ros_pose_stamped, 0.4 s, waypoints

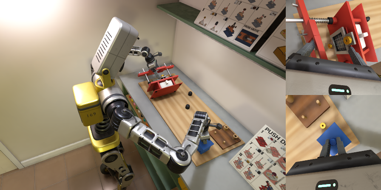R 498 -340 104, 28 -12 -95, -41 -91 0, 21. L 518 281 185, 46 -25 -85, -48 -87 -1, 105. Base. Camera -76 -742 987, 30 68 -66, 91 -41 0
right_pose: {position: {x: 0.4979, y: -0.3404, z: 0.1035}, orientation: {x: 0.966, y: -0.209, z: 0.151, w: 0.032}}
right_gripper: {position: 0.0211}
left_pose: {position: {x: 0.5180, y: 0.2810, z: 0.1849}, orientation: {x: 0.932, y: -0.241, z: 0.263, w: 0.065}}
left_gripper: {position: 0.1048}
base: {forward: 0.0000, left: 0.0000, turn_left: 0.000}

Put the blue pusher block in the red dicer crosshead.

right_pose: {position: {x: 0.5034, y: -0.2699, z: 0.1576}, orientation: {x: 0.979, y: -0.131, z: 0.154, w: 0.019}}
right_gripper: {position: 0.0114}
left_pose: {position: {x: 0.5177, y: 0.2752, z: 0.1857}, orientation: {x: 0.930, y: -0.248, z: 0.263, w: 0.070}}
left_gripper: {position: 0.1037}
